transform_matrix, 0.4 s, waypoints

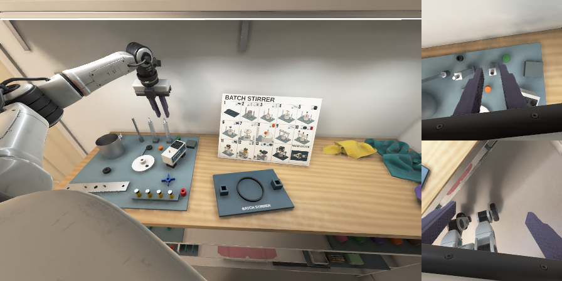R 360 -280 1129, 0 0 -100, -43 -90 0, 128. L 510 552 1031, 22 13 -97, 51 -86 0, 30. Base. Head 33 40. Camera 141 46 1360, 64 42 -64, 54 -84 0
right matrix: 0.904 -0.427 0.001 0.360 -0.427 -0.904 0.000 -0.280 0.001 -0.001 -1.000 1.129; gripper: 0.128
left matrix: 0.829 0.513 0.222 0.510 0.495 -0.858 0.134 0.552 0.259 -0.002 -0.966 1.031; gripper: 0.030
base: 0.000 0.000 0.000
head: 0.575 0.698

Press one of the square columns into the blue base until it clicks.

right matrix: 0.904 -0.427 0.001 0.360 -0.427 -0.904 0.000 -0.280 0.001 0.000 -1.000 1.129
left matrix: 0.828 0.515 0.222 0.514 0.497 -0.857 0.135 0.553 0.260 -0.001 -0.966 0.952
